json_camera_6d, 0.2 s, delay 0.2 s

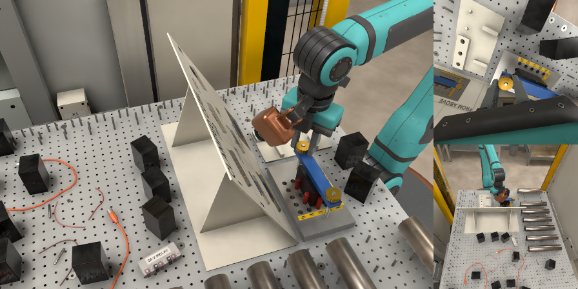R 185 2 864, 0 69 72, 81 42 -40, 29. Base. Camera 726, 0 -69 -72
{"arm": {"position": [0.185, 0.002, 0.864], "rotation": [0.584, -0.584, 0.564, 0.812, 0.423, -0.402], "gripper": 0.029}, "base": [0.000, 0.000, 0.000]}

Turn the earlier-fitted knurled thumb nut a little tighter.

{"arm": {"position": [0.185, 0.002, 0.864], "rotation": [0.945, -0.234, 0.230, 0.328, 0.683, -0.652], "gripper": 0.000}, "base": [0.000, 0.000, 0.000]}
